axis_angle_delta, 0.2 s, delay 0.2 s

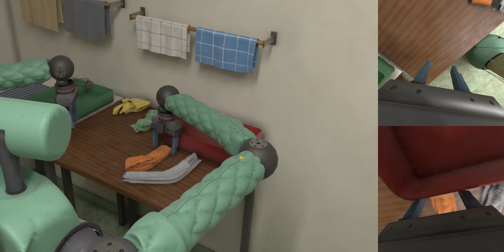R 789 160 16, -12 0 -99, 0 -100 0, 80. L 579 421 142, 5 -7 -100, -83 -56 0, 50. Camera -357 -710 903, 73 48 -48, 56 -83 2

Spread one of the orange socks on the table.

right position: 0.0 0.0 -0.5
left position: 0.0 0.0 0.0
